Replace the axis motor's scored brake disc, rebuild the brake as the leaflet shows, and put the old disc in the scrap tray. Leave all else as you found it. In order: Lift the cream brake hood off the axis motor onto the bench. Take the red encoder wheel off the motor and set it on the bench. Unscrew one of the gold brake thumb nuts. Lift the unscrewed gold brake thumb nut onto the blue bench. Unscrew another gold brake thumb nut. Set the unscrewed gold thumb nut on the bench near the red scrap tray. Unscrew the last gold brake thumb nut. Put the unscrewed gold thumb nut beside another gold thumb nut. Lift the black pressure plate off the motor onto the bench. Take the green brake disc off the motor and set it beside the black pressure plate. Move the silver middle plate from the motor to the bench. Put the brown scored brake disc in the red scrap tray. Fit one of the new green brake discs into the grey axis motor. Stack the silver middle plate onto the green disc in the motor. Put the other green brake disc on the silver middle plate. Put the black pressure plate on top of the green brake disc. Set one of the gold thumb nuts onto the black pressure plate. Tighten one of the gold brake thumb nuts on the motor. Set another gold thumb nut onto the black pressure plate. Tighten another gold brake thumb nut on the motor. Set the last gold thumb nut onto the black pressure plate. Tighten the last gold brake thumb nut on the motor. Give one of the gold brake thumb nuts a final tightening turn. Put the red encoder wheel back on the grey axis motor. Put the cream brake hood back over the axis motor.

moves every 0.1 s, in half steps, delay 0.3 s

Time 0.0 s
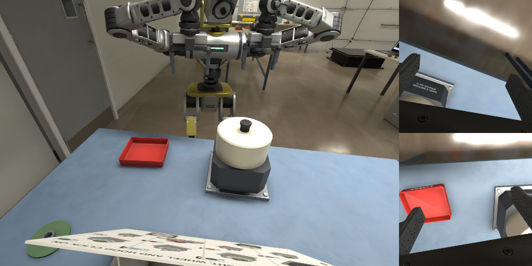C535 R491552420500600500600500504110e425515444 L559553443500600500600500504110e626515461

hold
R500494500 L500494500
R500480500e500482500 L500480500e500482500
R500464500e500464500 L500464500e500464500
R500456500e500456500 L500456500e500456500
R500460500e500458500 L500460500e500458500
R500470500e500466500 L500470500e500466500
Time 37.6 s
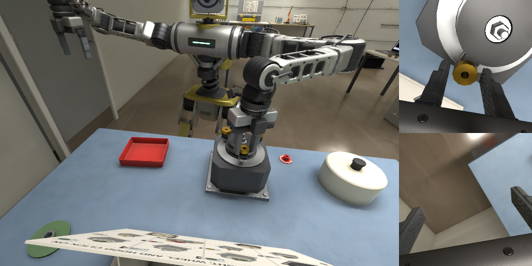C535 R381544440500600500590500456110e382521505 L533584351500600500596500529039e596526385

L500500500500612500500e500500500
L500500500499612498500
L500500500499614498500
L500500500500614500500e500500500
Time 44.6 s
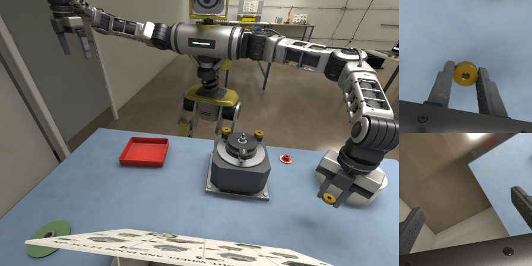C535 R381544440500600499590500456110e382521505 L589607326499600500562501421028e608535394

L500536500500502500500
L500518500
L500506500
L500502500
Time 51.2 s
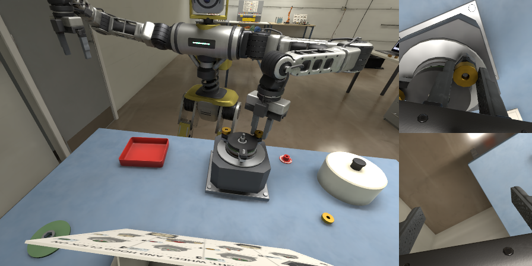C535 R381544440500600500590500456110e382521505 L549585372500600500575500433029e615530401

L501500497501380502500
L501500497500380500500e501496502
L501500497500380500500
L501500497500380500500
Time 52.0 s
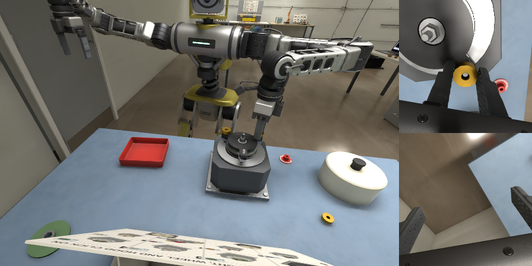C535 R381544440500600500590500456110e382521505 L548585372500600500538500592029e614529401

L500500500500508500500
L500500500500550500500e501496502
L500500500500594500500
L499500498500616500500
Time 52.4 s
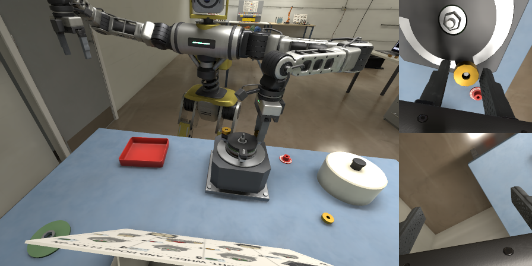C535 R381544440500600500590500456110e382521505 L549585372500600500508500600039e615529401

L500500500500620500500
L500500500498620501500e499492503
L500500500498618501500
L500498500500618500500
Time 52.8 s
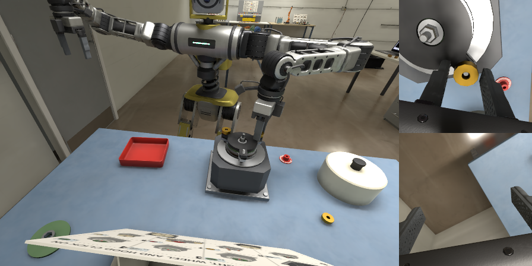C535 R381544440500600500590500456110e382521505 L548585371500600500562500578039e615529401

L500500500500620500500
L500500500500620500500
L500500500499620498500
L500500500499620498500
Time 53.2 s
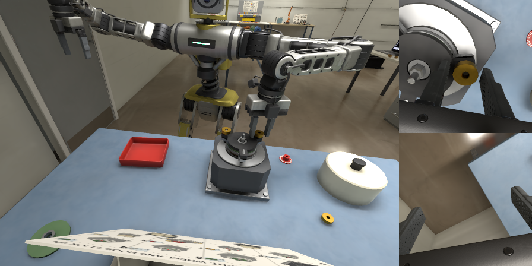C535 R381544440500600500590500456110e382521505 L548585371499600500600501501039e615529401

L500500500500620500500
L500500500500618500500e501494502
L500500500498618501500
L500500500498620501500
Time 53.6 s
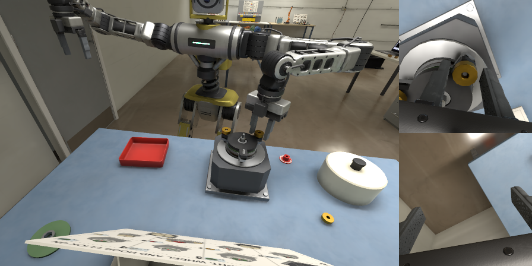C535 R381544440500600500590500456110e382521505 L548585371500600500563500422039e614529400

L500502500500620500500
L500500500500620500500
L500500500500620500500
L500500500499618498500e497494499
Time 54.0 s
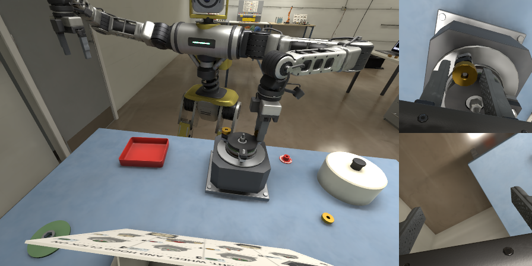C535 R381544440500600500590500456110e382521505 L548585372499600500478500402039e615529401

L500500500497618499500
L500498500498620501500
L500500500500620500500
L500500500500618500500
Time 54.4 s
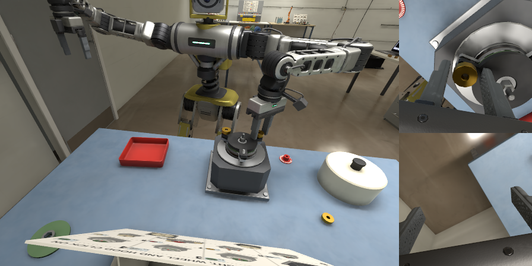C535 R381544440500600500590500456110e382521505 L549585371500600501416500446039e614529400

L500500500500610500481
L500500500500570500500
L502500499500526500500
hold
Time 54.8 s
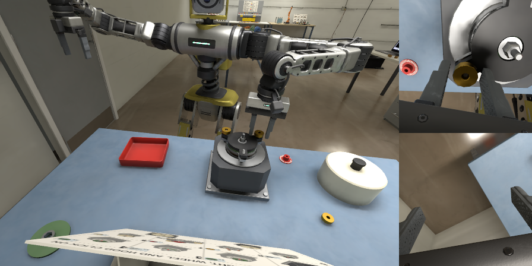C535 R381544440500600500590500456110e382521505 L548585371500600500405500532039e615530401

hold
hold
L502500499500450500500e498492501
L502500499500400500500
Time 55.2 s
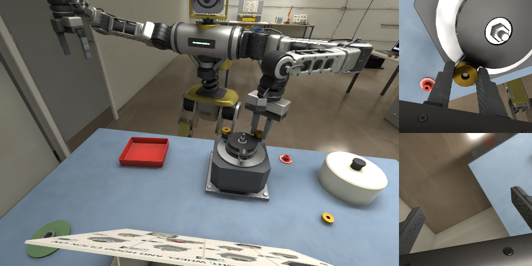C535 R381544440500600500590500456110e382521505 L548585372500600500427499569029e615530401

L502500499500380500500
L500500500500378500500
L500500500502380499500
L500500500502380499500
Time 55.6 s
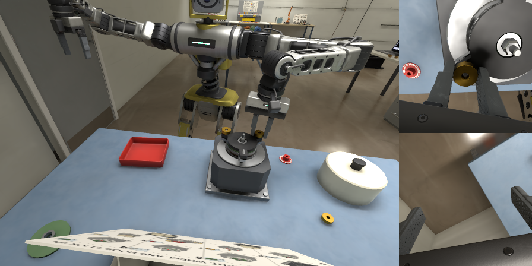C535 R381544440500600500590500456110e382521505 L548585372499600500404499528029e615529401

L500500500500380500500e498494501
L500500500500380500500
L500500500500380500500
L499500498500382500500
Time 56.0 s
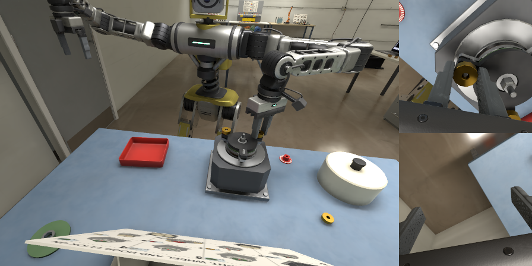C535 R381544440500600500590500456110e382521505 L548585372500600500419500442029e615530401

L499500498500382500500
L499500498500380500500
L499500498501380502500e498494501
L499500498501380502500
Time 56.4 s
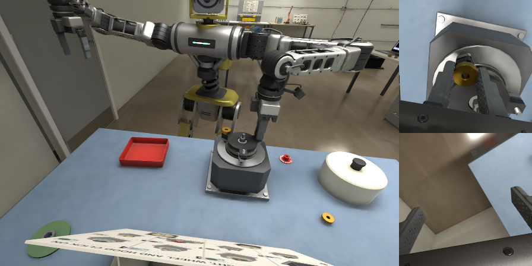C535 R381544440500600500590500456110e382521505 L549585372500600500483500401029e615529401

L499500498500380500500
L499500498500380500500
L499500498501380502500
L501500497500380500500
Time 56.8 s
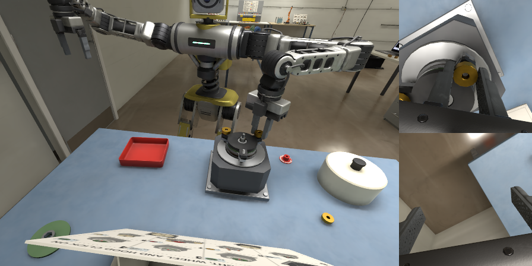C535 R381544440500600499590500456110e382521505 L548585372500600500566500425029e615529401

L501500497500380500500e498492501
L501500497500380500500
L501500497500380500500
L501500497500380500500
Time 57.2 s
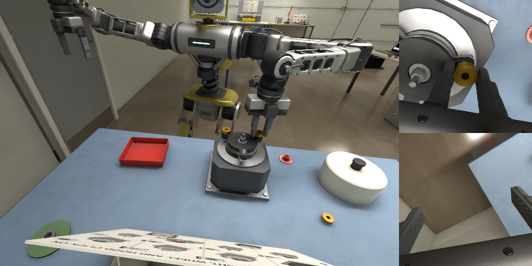C535 R381544440500600500590500456110e382521505 L548585372500600500599500517028e614529400

L501500497500380500500
L501500497500388500514
L501500497500430500511
hold
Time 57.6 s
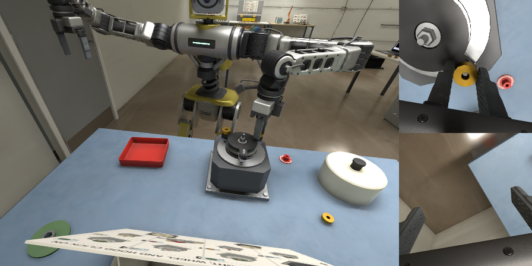C535 R381544440500600500590500456110e382521505 L548585372500600500548500587028e614529401

hold
L501500502500508500500
L501500502500550500500
L500500500500594500500e501492502
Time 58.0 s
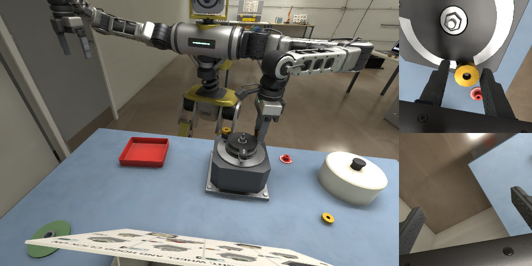C535 R381544439500600500590500456110e382521505 L548585371500600500508500600039e615529401

L500500500500616500500
L500500500498620501500
L500502500498620501500
L500500500500618500500
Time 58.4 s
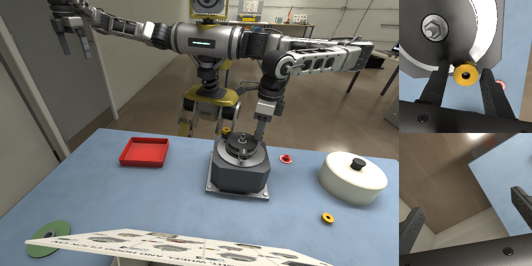C535 R381544440500600500590500456110e382521505 L549585372500600500543500590039e615529401

L500500500499618498500
L500500500499620498500
L500500500500620500500e501496502
L500500500500620500500
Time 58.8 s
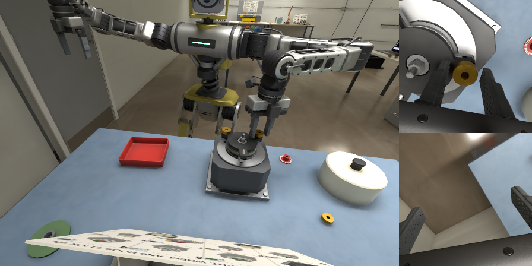C535 R381544440500600500590500456110e382521505 L549585372500600500599500512039e615529401

L500500500500620500500
L500500500500620500500
L500500500500618500500
L500500500500618500500e501496502
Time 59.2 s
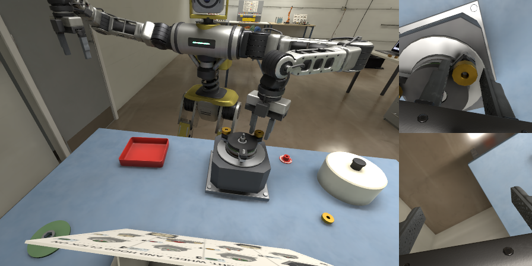C535 R381544440500600500590500456110e382521505 L549585372500600500571500429039e615529401

L500500500498620501500
L500500500498620501500
L500500500500620500500
L500500500499618498500
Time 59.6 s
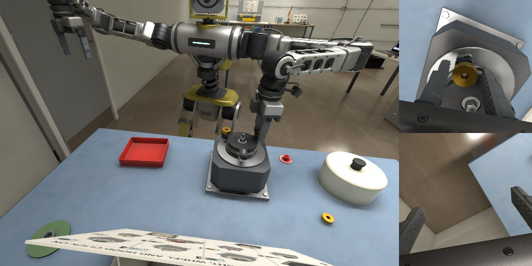C535 R381544440500600500590500456110e382521505 L548585371500600500489500401039e615529401

L500500500500618500500e497494499
L500500500500620500500
L500500500498620501500
L500500500498620501500
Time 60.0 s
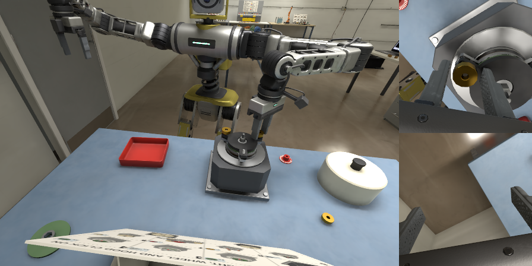C535 R381544440500600500590500456110e382521505 L549585372500600500416500446039e615530401

L500500500500620500500
L500500500500610500480
L500500500500568500500
L500500500500524500500
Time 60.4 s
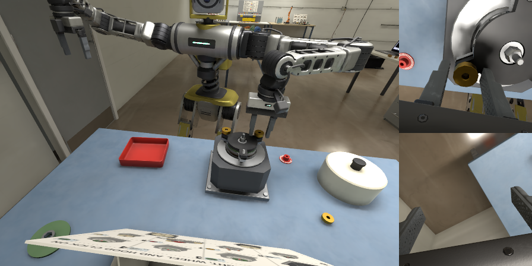C535 R381544440500600500590500456110e382521505 L548585372500600500402500522039e615529401

L502500499500504500500
hold
hold
L502500499500450500500e498494501
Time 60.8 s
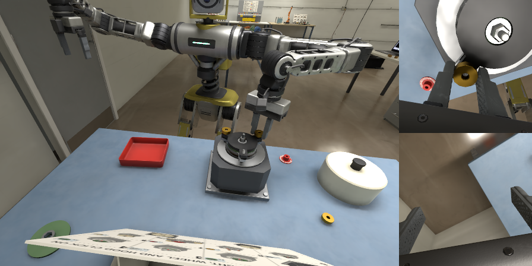C535 R381544440500600500590500456110e382521505 L548585372500600500427500568028e614530400

L502500499500400500500
L502500499500380500500
L500500500500380500500
L500500500500380500500e501496502
L500500500500380500500
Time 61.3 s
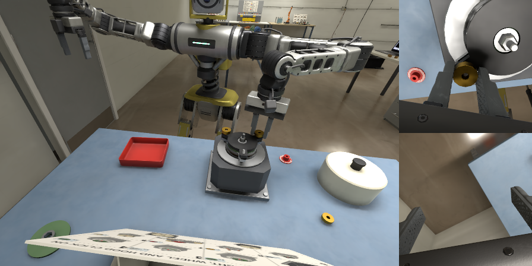C535 R381544440500600500590500456110e382521505 L548585372500600500408500539028e615529401

L500500500500380500500
L500500500500382500500
L500500500501382502500
L499500498501380502500e498494501
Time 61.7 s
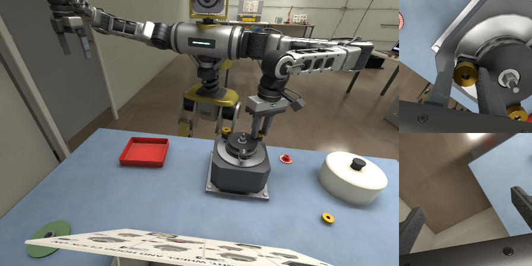C535 R381544440500600499590500456110e382521505 L548585372500600500413500451028e615529401

L499500498502380499500
L499500498502380499500
L499500498501380502500
L499500498501380502500
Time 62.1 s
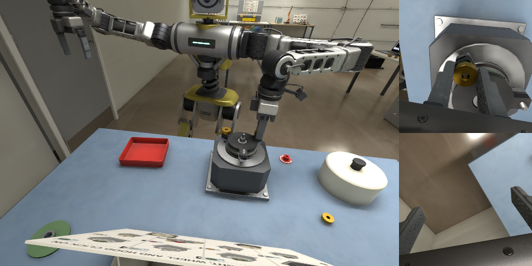C535 R381544440500600500590500456110e382521505 L549585372500600500483500401028e615529401

L499500498501380502500
L499500498500380500500e501494502
L499500498500380500500
L501500497501380502500
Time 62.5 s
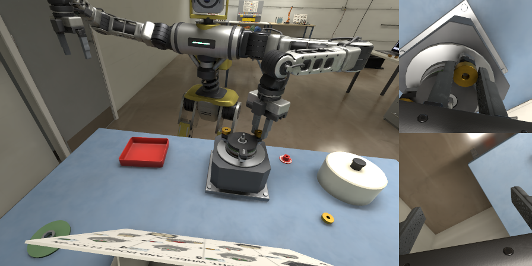C535 R381544440500600500590500456110e382521505 L549584372500600500566500425028e615529401

L501500497501380502500
L501500497500380500500
L501500497500380500500
L501500497500380500500e501496502
